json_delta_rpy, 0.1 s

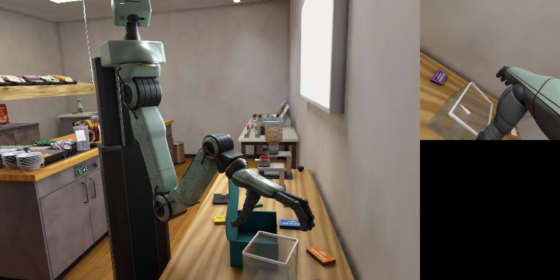R 599 130 233, 29 -14 -95, 85 49 19, 115, tips 19 -44 127, 27 155 126, 5 155 127, -16 150 127. Base. Camera 1110 -346 607, -84 51 -19, 52 85 -4

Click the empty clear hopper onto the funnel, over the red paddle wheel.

{"arm": {"position": {"x": 0.0, "y": 0.0, "z": -2.0}, "thumb": {"thumb_x": 0.0, "thumb_y": 2.7, "thumb_z": 2.3}, "index": {"index_x": 0.9, "index_y": -3.3, "index_z": 3.3}, "middle": {"middle_x": 0.0, "middle_y": -2.2, "middle_z": 2.6}, "ring": {"ring_x": -0.1, "ring_y": -3.9, "ring_z": 4.5}}}
